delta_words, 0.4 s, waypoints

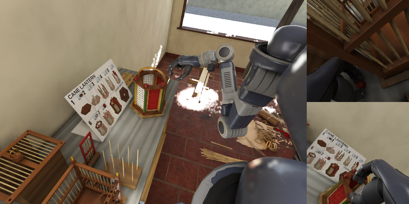R 141 399 672, -35 93 13, -87 -37 33, 27, tips 15 26 124, 24 67 126, 7 67 125, -10 40 66, -21 39 60. L -348 716 96, -13 99 2, -12 0 -99, 17, tips 15 -31 124, 24 -63 125, 7 -63 125, -10 -40 66, -21 -39 59. Base. Camera 735, 6 65 76, 100 -9 0

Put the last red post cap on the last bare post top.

R right 0 open 1t500500500i500500500m500500500r500500500l500500500 L down 2 tipaway 0 close 17t500497499i500503499m499503499r500500500l500499499 B500500500
